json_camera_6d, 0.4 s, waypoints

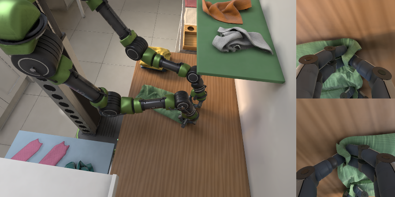R 222 131 1028, 0 39 92, -87 -45 19, 0, tips 0 -6 141, 12 8 144, -12 8 144. L 272 42 1079, -11 56 82, 73 60 -32, 0, tips 0 6 145, 12 -6 145, -12 -5 147. Base. Camera 1766, 0 -51 -86
{"right": {"position": [0.222, 0.131, 1.028], "rotation": [-0.494, 0.800, -0.340, -0.869, -0.455, 0.194], "gripper": 0.000, "thumb": [0.000, -0.006, 0.141], "index": [0.012, 0.008, 0.144], "middle": [-0.012, 0.008, 0.144]}, "left": {"position": [0.272, 0.042, 1.079], "rotation": [0.675, -0.564, 0.475, 0.730, 0.605, -0.319], "gripper": 0.000, "thumb": [0.000, 0.006, 0.145], "index": [0.012, -0.006, 0.145], "middle": [-0.012, -0.005, 0.147]}, "base": [0.000, 0.000, 0.000]}

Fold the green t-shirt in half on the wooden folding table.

{"right": {"position": [0.218, 0.118, 1.012], "rotation": [-0.477, 0.810, -0.342, -0.875, -0.401, 0.270], "gripper": 0.000, "thumb": [0.000, 0.006, 0.135], "index": [0.012, -0.003, 0.140], "middle": [-0.012, -0.002, 0.140]}, "left": {"position": [0.267, 0.030, 1.065], "rotation": [0.692, -0.568, 0.446, 0.722, 0.565, -0.400], "gripper": 0.000, "thumb": [0.000, -0.018, 0.131], "index": [0.012, 0.010, 0.137], "middle": [-0.012, 0.016, 0.136]}, "base": [0.000, 0.000, 0.000]}
